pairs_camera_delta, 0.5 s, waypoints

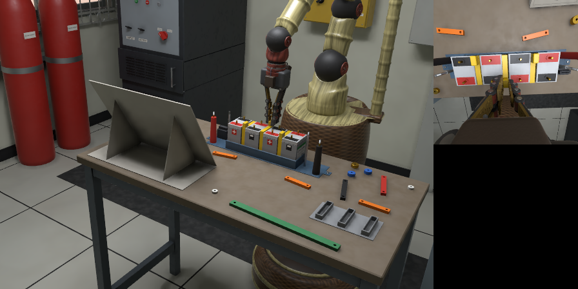R 195 -92 1588, -3 91 42, -83 -26 50, 12. Base. Camera 713, 2 -91 -42

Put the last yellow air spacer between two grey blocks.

position x=+1 y=+5 z=+2 rotation rx=-0.1 ry=+0.0 rz=+0.0 grip=-12 | base forward=+0 left=+0 turn_left=+0.0
